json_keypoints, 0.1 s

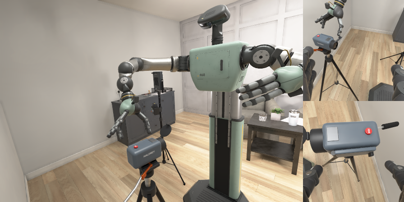R 677 -71 1073, 24 51 -83, 97 -19 16, 107, tips 0 -63 145, 23 102 129, 0 62 147, -23 102 129. L 436 255 1216, 24 -89 -39, -97 -24 -4, 126, tips 0 76 145, 23 -74 147, 0 -74 147, -23 -74 147. Camera 999 392 1323, -66 -72 -21, -72 69 -9
{"right": {"points": [648.1, -131.8, 1172.5, 615.0, -58.6, 1063.1, 738.2, -83.2, 1083.3], "thumb": [0.0, -63.2, 144.8], "index": [23.0, 102.4, 129.4], "middle": [0.0, 61.8, 146.6], "ring": [-23.0, 102.4, 129.2]}, "left": {"points": [408.0, 361.3, 1263.3, 365.6, 237.1, 1213.0, 507.3, 272.2, 1219.4], "thumb": [0.0, 75.8, 144.9], "index": [23.0, -74.1, 146.5], "middle": [0.0, -74.1, 146.5], "ring": [-23.0, -74.1, 146.5]}}

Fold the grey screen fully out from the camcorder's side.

{"right": {"points": [646.9, -131.4, 1172.8, 614.0, -58.4, 1063.0, 737.5, -82.9, 1083.8], "thumb": [0.0, -62.9, 145.2], "index": [23.0, 101.9, 129.1], "middle": [0.0, 62.1, 146.5], "ring": [-23.0, 102.7, 128.9]}, "left": {"points": [407.2, 361.3, 1263.5, 364.8, 237.1, 1213.1, 506.5, 272.1, 1219.7]}}
